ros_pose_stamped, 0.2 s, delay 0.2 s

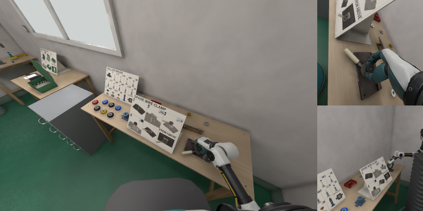R 346 -291 61, 0 1 -100, 94 35 0, 23, tips 11 28 124, 25 62 125, 6 69 126, -10 43 56, -22 42 51. Base. Camera 71 -7 766, 71 -4 -71, -6 -100 0
pose: {position: {x: 0.3462, y: -0.2909, z: 0.0607}, orientation: {x: -0.571, y: -0.821, z: -0.004, w: 0.004}}
gripper: {position: 0.0232}
thumb: {thumb_x: 0.0108, thumb_y: 0.0275, thumb_z: 0.1239}
index: {index_x: 0.0247, index_y: 0.0621, index_z: 0.1246}
middle: {middle_x: 0.0064, middle_y: 0.0693, middle_z: 0.1258}
ring: {ring_x: -0.0100, ring_y: 0.0427, ring_z: 0.0557}
little: {little_x: -0.0219, little_y: 0.0418, little_z: 0.0508}
base: {forward: 0.0000, left: 0.0000, turn_left: 0.000}

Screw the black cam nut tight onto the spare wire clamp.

pose: {position: {x: 0.3464, y: -0.2906, z: 0.0607}, orientation: {x: -0.576, y: -0.817, z: -0.005, w: 0.003}}
gripper: {position: 0.0000}
thumb: {thumb_x: 0.0256, thumb_y: 0.0655, thumb_z: 0.1058}
index: {index_x: 0.0210, index_y: 0.0469, index_z: 0.1190}
middle: {middle_x: 0.0053, middle_y: 0.0464, middle_z: 0.1148}
ring: {ring_x: -0.0105, ring_y: 0.0422, ring_z: 0.0564}
little: {little_x: -0.0215, little_y: 0.0418, little_z: 0.0506}
base: {forward: 0.0001, left: -0.0002, turn_left: 0.000}
